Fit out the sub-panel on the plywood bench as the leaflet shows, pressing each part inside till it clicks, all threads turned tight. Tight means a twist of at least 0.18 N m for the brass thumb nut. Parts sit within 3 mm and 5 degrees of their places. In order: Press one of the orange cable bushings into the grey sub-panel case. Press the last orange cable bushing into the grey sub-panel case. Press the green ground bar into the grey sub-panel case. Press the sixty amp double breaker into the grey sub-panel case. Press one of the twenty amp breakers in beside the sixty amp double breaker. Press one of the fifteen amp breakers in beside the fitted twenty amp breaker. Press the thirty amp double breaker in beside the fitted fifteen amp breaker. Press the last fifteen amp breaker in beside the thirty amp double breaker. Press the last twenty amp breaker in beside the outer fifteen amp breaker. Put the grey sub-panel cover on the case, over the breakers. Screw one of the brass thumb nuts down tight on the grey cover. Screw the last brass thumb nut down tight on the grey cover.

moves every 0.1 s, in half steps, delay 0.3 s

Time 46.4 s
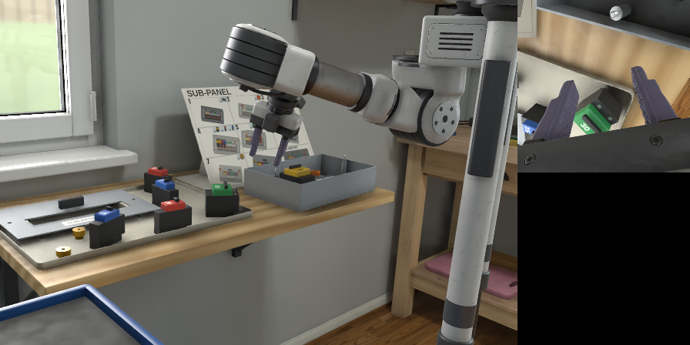C514 R503570566475595520591530471062e499506466

R414506413502450489500
R416512413501450483500
R419518414497450473500
R426522417495452465500
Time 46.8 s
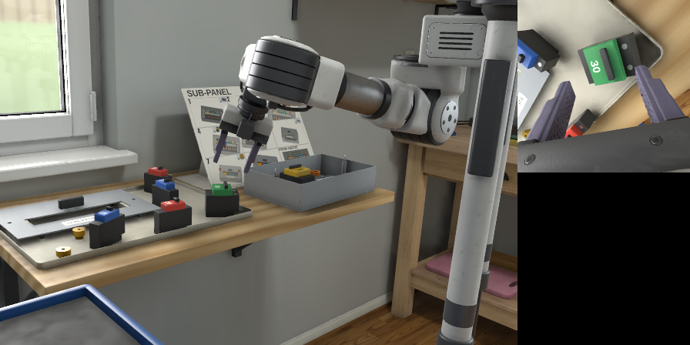C514 R486569549468593517595531505062e509511447

R438520428495458465500
R452518443493466471500
R466512462493478481500
R481506477495488489500
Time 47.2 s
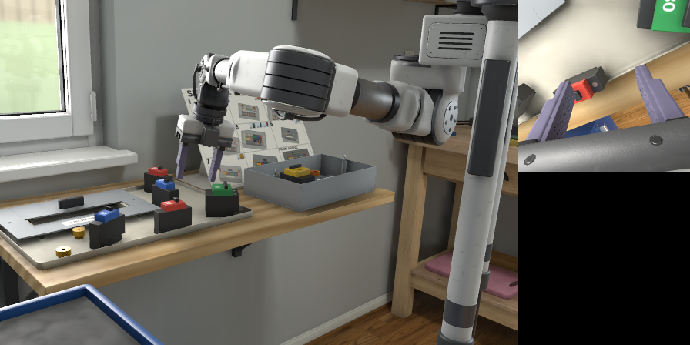C514 R466573528483598506589513544062e513513442

R491502489497494495500
hold
hold
hold
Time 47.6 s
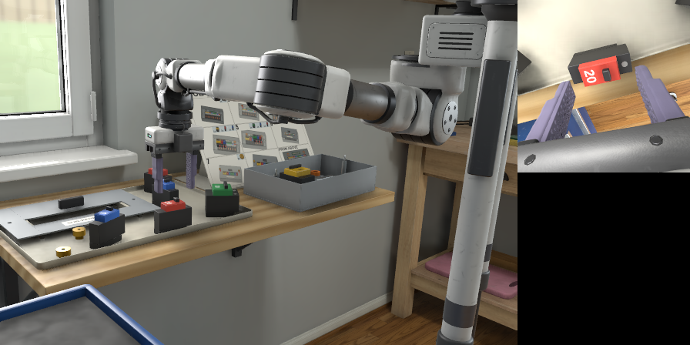C514 R458576518499600500580500560062e511515444

R500506500
R500514500
R500526500
R500534500
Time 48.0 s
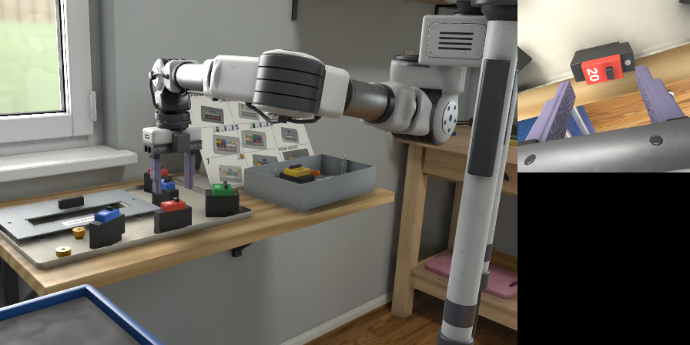C514 R458576518500600499580500561062e510514445

R499532498
R500526500501500502460
R500516500501500502460
R500506500500500500460
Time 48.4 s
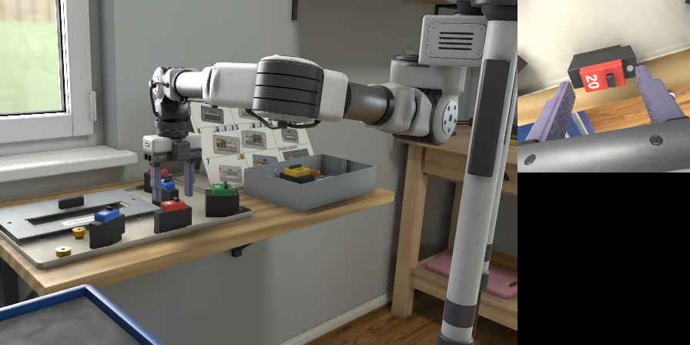C514 R458581518500600499580500561062e510517444

R499502498500500500460
R500502500500500500460
R500502500500500500490
R500502500500500500490
